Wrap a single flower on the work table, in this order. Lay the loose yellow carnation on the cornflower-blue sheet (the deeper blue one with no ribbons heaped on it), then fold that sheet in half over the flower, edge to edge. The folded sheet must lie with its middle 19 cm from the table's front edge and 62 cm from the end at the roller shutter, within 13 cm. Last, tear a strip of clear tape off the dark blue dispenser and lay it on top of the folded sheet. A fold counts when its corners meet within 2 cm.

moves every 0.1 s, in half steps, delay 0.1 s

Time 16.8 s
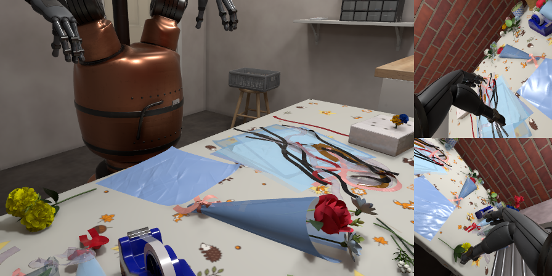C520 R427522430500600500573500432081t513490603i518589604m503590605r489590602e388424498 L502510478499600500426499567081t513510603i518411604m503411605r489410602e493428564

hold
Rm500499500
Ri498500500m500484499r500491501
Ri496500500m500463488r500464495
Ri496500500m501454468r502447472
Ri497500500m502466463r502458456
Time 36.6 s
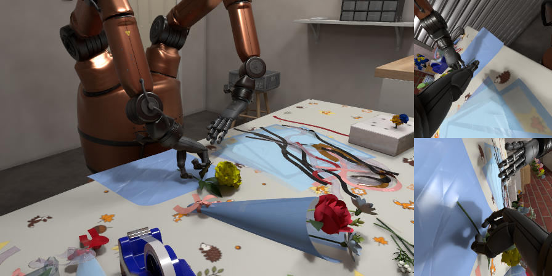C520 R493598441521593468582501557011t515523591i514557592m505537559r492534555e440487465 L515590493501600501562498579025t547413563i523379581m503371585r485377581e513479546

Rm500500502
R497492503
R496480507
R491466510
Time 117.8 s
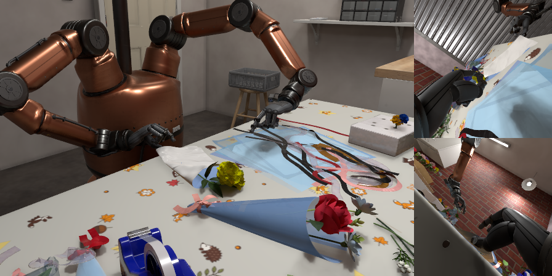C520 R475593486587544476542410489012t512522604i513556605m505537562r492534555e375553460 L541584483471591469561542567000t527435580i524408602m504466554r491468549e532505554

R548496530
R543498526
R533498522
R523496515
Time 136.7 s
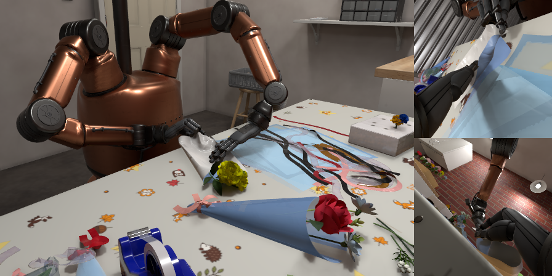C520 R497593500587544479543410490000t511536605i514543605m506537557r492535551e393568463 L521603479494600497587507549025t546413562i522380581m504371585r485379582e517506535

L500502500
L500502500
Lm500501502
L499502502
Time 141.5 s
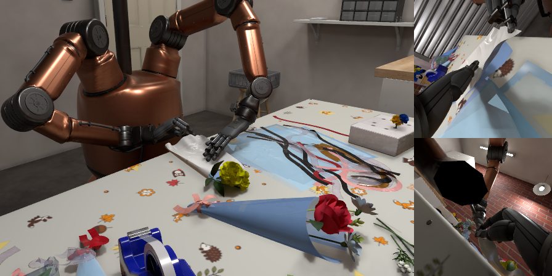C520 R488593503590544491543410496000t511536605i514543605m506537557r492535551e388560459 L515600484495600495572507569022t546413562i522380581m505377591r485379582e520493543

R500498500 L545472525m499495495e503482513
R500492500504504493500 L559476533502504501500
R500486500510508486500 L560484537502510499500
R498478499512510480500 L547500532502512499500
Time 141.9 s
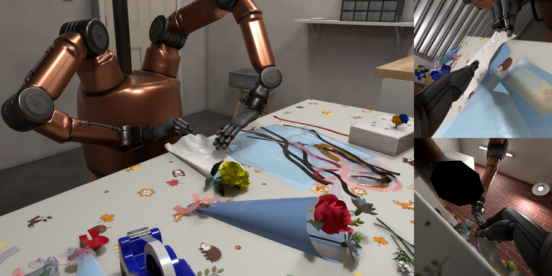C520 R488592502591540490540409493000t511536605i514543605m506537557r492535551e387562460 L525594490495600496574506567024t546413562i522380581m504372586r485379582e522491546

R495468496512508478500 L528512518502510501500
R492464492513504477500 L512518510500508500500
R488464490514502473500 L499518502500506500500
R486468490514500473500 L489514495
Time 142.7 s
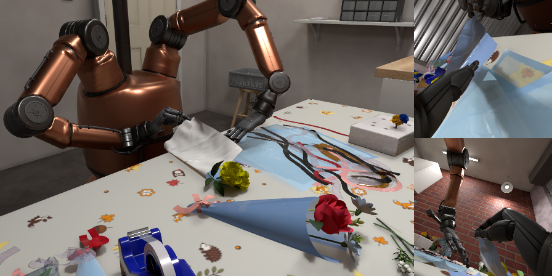C520 R485579499599511491509404475000t511536605i514543605m506537557r492535551e385566463 L525599491495600497579506561024t546413562i522380581m504372586r485379582e522495544

L478504490
L487502494
hold
hold
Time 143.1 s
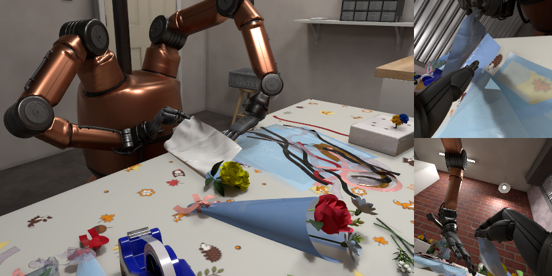C520 R484578499599510491507404474000t511536605i514543605m506537557r492535551e385566463 L521600489495600497579506561024t546413562i522380581m504372586r485379582e521495543

hold
L500504500
L500512500
L499516502
L501514502
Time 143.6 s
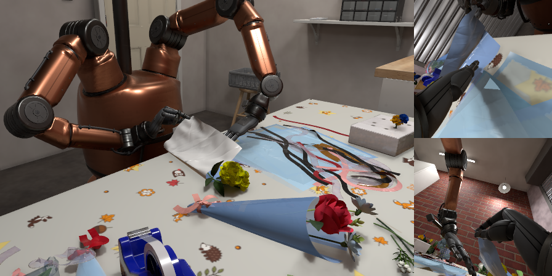C520 R484578499599510491507404474000t511536605i514543605m506537557r492535551e385566463 L521602489495600497579506561024t546413562i522380581m504372586r485379582e522497543

L501510502
L502508501
hold
L500502500
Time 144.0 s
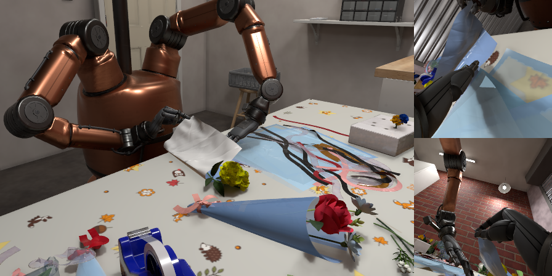C520 R484578499599510491507404474000t511536605i514543605m506537557r492535551e385566463 L521604490494600497579506561026t546413562i522380581m504369583r485379582e522499543

Lm499502503
Lm499503504
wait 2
Lm499504505
R502500501499502504500
R510504503496508513500 Lm499505505
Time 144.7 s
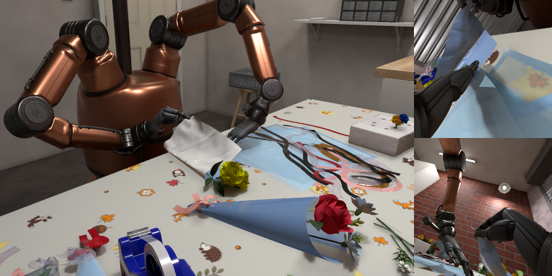C520 R484578499599510491507404474000t511536605i514543605m506537557r492535551e385566463 L521604490494600496579507561026t546413562i522380581m504369584r485379582e522499543

R517510505494508523500
R524518503489504524500 Lm499505505
R529526502487502523500
R531530500487500523500 Lm499505506
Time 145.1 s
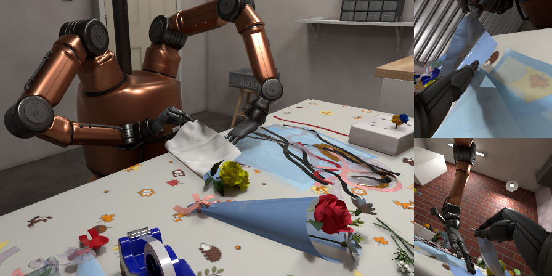C520 R488581499596523485520404479000t511536605i514543605m506537557r492535551e386566463 L521603489494600496579507561025t546413562i522380581m504370584r485379582e522499543

R529528500487500523500
R527528501490500520500e515502498 L500502500
R522528502491500516500e512506501 Lm499506506
R518524501493500511500
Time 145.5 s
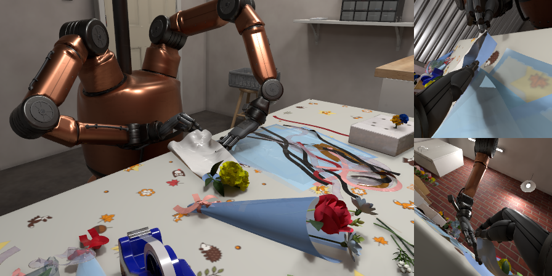C520 R495589499591539482537408488000t511536605i514543605m506537557r492535551e390566462 L521603489494600496579507561025t546413562i522380581m503370585r485379582e522499543

R515518500496500507500
R508512500498500506500 Lm500506506
R504508501498500506500 L500502500
hold
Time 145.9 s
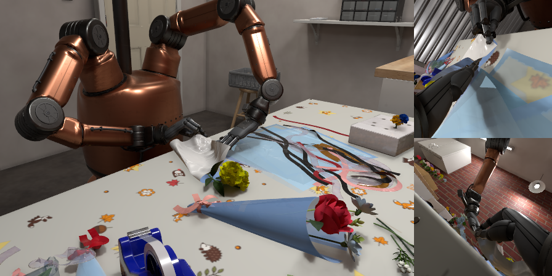C520 R497593499588543481542410490000t511536605i514543605m506537557r492535551e393567462 L521603489494600496579507561025t546413562i522380581m504371585r485379582e522499543

hold
L501502502
hold
hold
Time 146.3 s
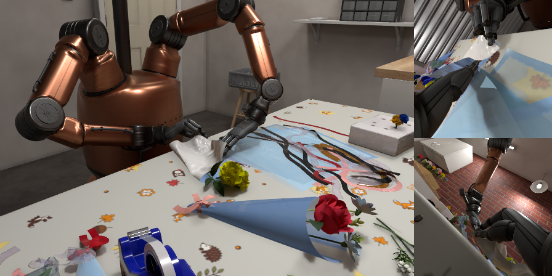C520 R497593499588544481543410491000t511536605i514543605m506537557r492535551e393567462 L521603489494600496579507561025t546413562i522380581m504371585r485379582e522498543

L500502500m500505506
hold
hold
L500502500
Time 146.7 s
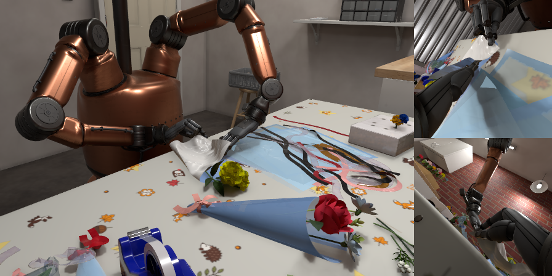C520 R497593499588544481543410491000t511536605i514543605m506537557r492535551e393567462 L521603489494600496579507561025t546413562i522380581m504372586r485379582e522498543

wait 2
R498500499 L501502498
R497498497 L501502496
R494498498 L500502494m499504504
R492498500 L500502494
R492498500
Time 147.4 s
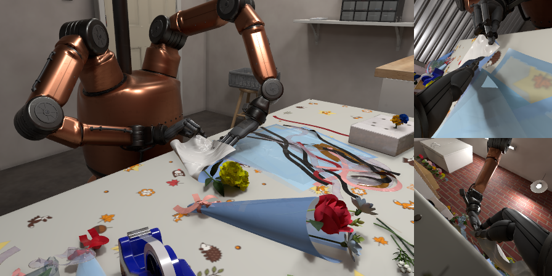C520 R496593499588544481543410491000t511536605i514543605m506537557r492535551e391566462 L521603488494600496579507561024t546413562i522380581m505372587r485379582e522499542

R494498498 Lm498503503
L500496500
L500490500
L500486500m499501502
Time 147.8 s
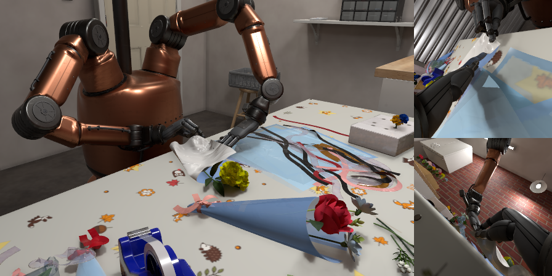C520 R495593499588544481543410491000t511536605i514543605m506537557r492535551e391566462 L521602488494600496579507561024t546413562i522380581m503373588r485379582e522498542

L503484503m500498498
L512486508m501497497
L523488513m501500499
L536488520m501500500
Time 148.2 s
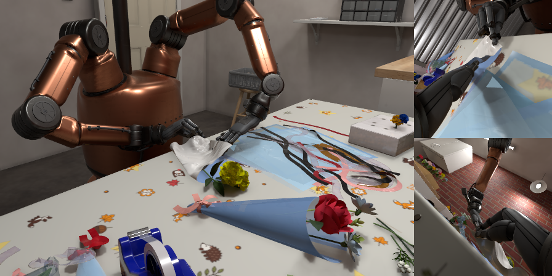C520 R495593499588544481543410491000t511536605i514543605m506537557r492535551e391566462 L523599489495600497579506561024t546413562i522380581m503373589r485379582e522496544

L546484523
L547470509m500497496
L547460494
R498500499 L541462488494494507500
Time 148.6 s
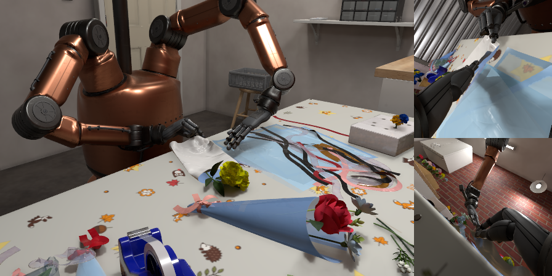C520 R495593499588544481543410491000t511536605i514543605m506537557r492535551e391566462 L533594492495600497579506561023t546413562i522380581m504374590r485379582e524495547

L532470488486490515500
L525476490480488519500
L521482491480486521500
L521484491480486519500e521524520
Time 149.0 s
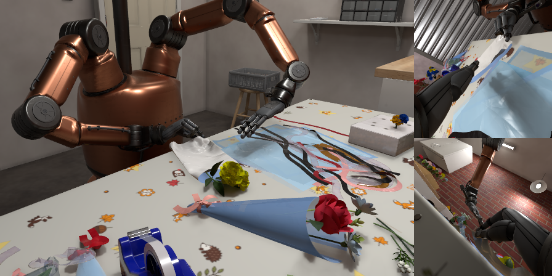C520 R495593499588544481543410491000t511536605i514543605m506537557r492535551e391566462 L539588489486598487574519565023t546413562i522380581m504374589r485379582e528498551

L519484493483488518500
L514488494486490515500
L510492494489492511500
L505496497494496507500
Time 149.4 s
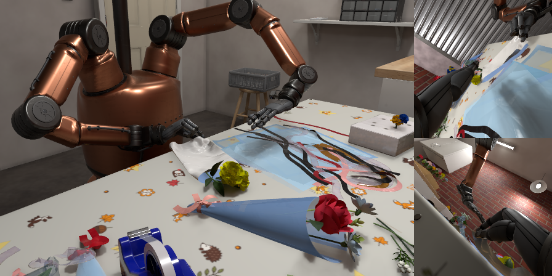C520 R495593499588544481543410491000t511536605i514543605m506537557r492535551e391566462 L543585487475593473564537567023t546413562i522380581m504374589r485379582e532503555

hold
hold
R498494499501500498500 L495508503504506495500
R498488499502500494500 L489518503510512488500
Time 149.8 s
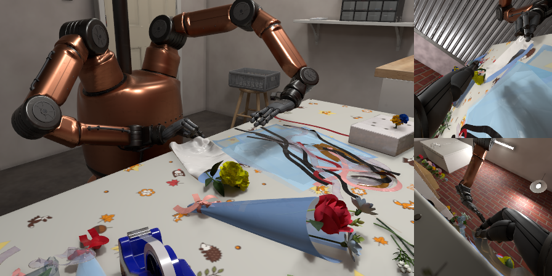C520 R495593499588544481543410491000t511536605i514543605m506537557r492535551e391566462 L543584487473592470562540567023t546413562i522380581m504374589r485379582e533504555

R496484499503500490500 L482528503515516483500
R492480500506500487500 L480534505518520480500
R490480499506500485500 L478536504518522480500m500501500
R490482499506500487500 L478534504516522480500m500497496
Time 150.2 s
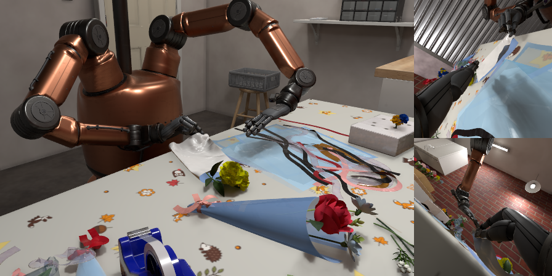C520 R494590499591538482537408488000t511536605i514543605m506537557r492535551e390566462 L540590488481596482573526563023t546413562i522380581m504374589r485379582e530504551

R494488500505500491500 L481530501513520483500
R496492501502500494500 L480528497510516488500
R498496499501500496500 L481526493506512493500m500497496
L484520491503508497500
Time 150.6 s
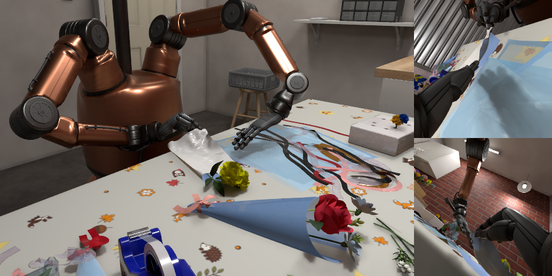C520 R493586499593532483530406485000t511536605i514543605m506537557r492535551e389566463 L536598488491599494584511553023t546413562i522380581m504374589r485379582e525505544

L491512495501504498500m500501500
L496502499m500497497
hold
hold
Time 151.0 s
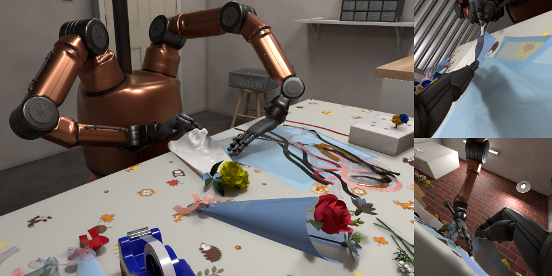C520 R493586499593531483529405485000t511536605i514543605m506537557r492535551e389567463 L534601487493600495587509549023t546413562i522380581m504374589r485379582e524507542

Lm500500499
L499500504m500500499
L491498525m500500499
L480498549m500501500
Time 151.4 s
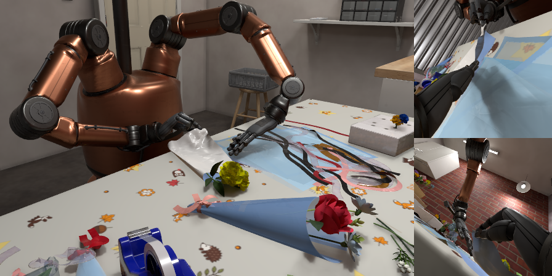C520 R493586499593531483529405485000t511536605i514543605m506537557r492535551e389567463 L533601488493600495586509549023t546413562i522380581m504374589r485379582e525505543

L472498565m500497496e505454526
L463500567
L458500538
L459500507
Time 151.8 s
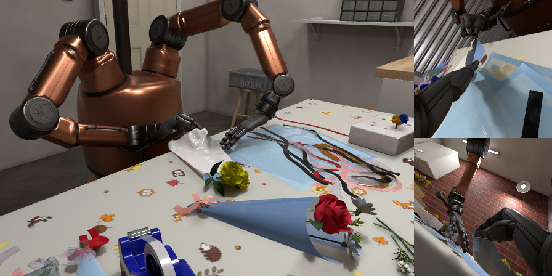C520 R493586499594531483529405485000t511536605i514543605m506537557r492535551e389567463 L527601501493600495586509550023t546413562i522380581m504374590r485379582e525496549

L465500492
L474500491
L487500494
hold
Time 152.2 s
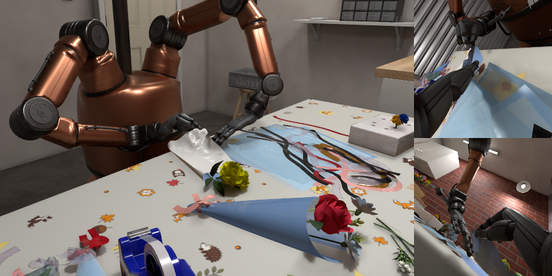C520 R493586499594531483529405485000t511536605i514543605m506537557r492535551e389567463 L520601500493600495586508550023t546413562i522380581m504374589r485379582e524494548

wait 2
Lm500501500
Lm500497496
L501504502
L503510503
L506512502m500497496
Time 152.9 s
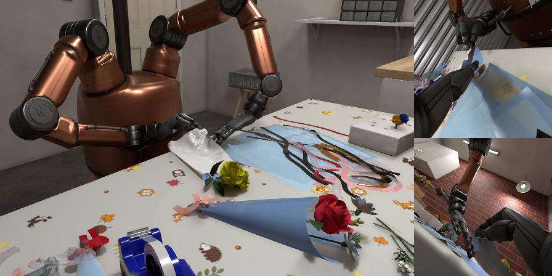C520 R493586499594531483529405485000t511536605i514543605m506537557r492535551e389567463 L520602500493600495586509550023t546413562i522380581m504374589r485379582e525495548

L506510502
L503506503m500501500
Lm499500500
Lm500500499
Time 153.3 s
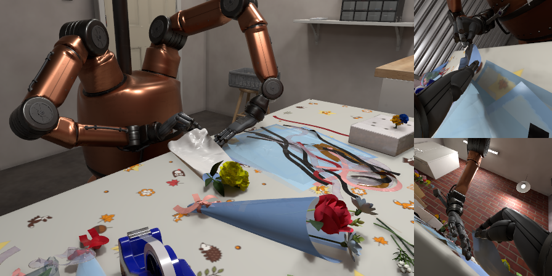C520 R493586499594531483529405485000t511536605i514543605m506537557r492535551e389567463 L521603500492600495586509549024t546413562i522380581m504372587r485379582e525497548

Lm500498496
Lm500498496
L498500499m500498496
L498500499m500499497
Lm500499496
hold
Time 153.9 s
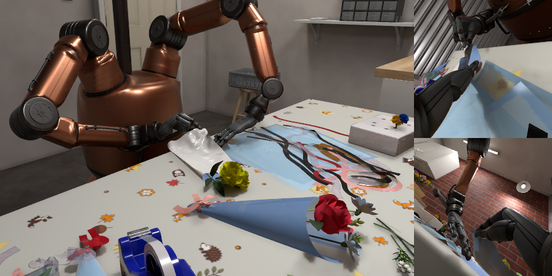C520 R493586499594531483529405485000t511536605i514543605m506537557r492535551e389567463 L521603500492600495586509550025t546413562i522380581m504372586r485379582e525497548

Lm500500497
Lm500501501
hold
L500500500
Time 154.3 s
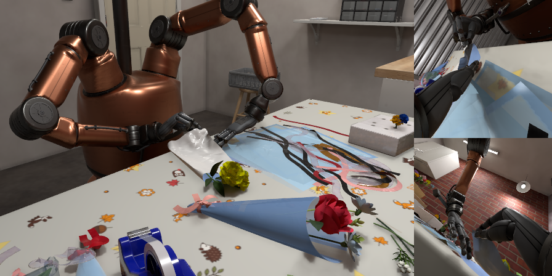C520 R493586499593531483529405485000t511536605i514543605m506537557r492535551e389567463 L521604500493600495586509550025t546413562i522380581m504371584r485379582e525497548

Lm500501503
L502502501m500501502
Lm500500501
hold
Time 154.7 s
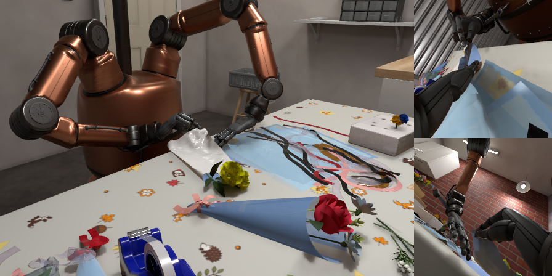C520 R493586499594531483529405485000t511536605i514543605m506537557r492535551e389567463 L521604500493600495586509550025t546413562i522380581m504371585r485379582e525497548

Lm500500501
hold
Lm500500499
Lm500501501
L499502502
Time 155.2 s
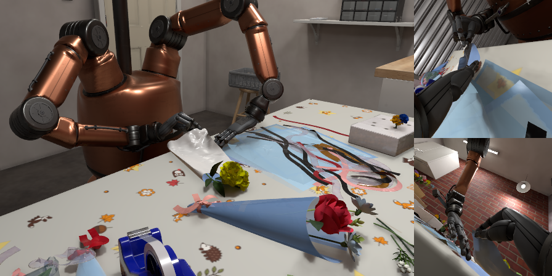C520 R493586499593531483529405485000t511536605i514543605m506537557r492535551e389567463 L521604500492600495586509550025t546413562i522380581m504370585r485379582e525497548

hold
L500500500
L500500500
hold
Lm500502502
L500502500
hold
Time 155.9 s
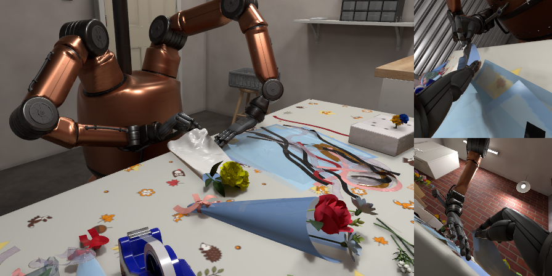C520 R493586499594531483529405485000t511536605i514543605m506537557r492535551e389567463 L521604501492600495586509550025t546413562i522380581m504370584r485379582e526497548

Lm500503503
Lm500504504
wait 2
Lm500504504
R502500501499500502500 Lm500503504
R507502504498500506500
R513506506495500509500
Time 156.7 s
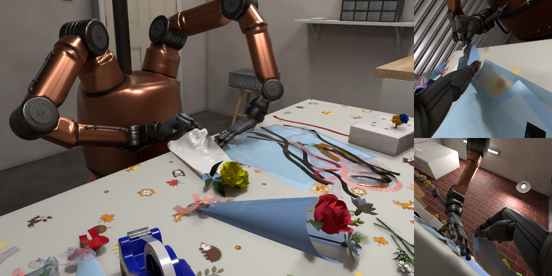C520 R493586499593532483529406485000t511536605i514543605m506537557r492535551e389567463 L521604500492600495586509549025t546413562i522380581m504370584r485379582e526498548

R517510507495500511500 Lm500504505
R517514505497500512500 Lm500505505
R513516504497500512500
R510516503495500509500
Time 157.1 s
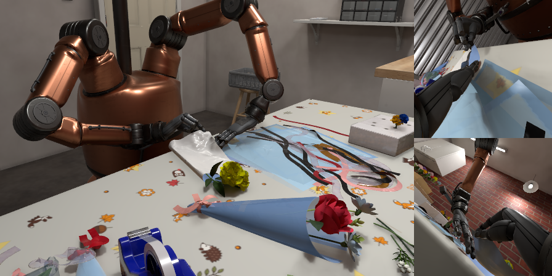C520 R497589500590539482538408488000t511536605i514543605m506537557r492535551e392567462 L521604501492600495586509549025t546413562i522380581m504371585r485379582e526498548

R508512502495500509500
R506508502498500508500 Lm501505506
hold
hold
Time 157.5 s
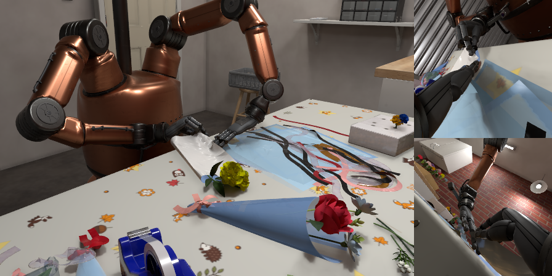C520 R498592500588544481543410490000t511536605i514543605m506537557r492535551e393567462 L521604500492600495586509550025t546413562i522380582m504371585r485379582e526498548

hold
Re495504505
Re474518518
Re457534536 Lm500505505
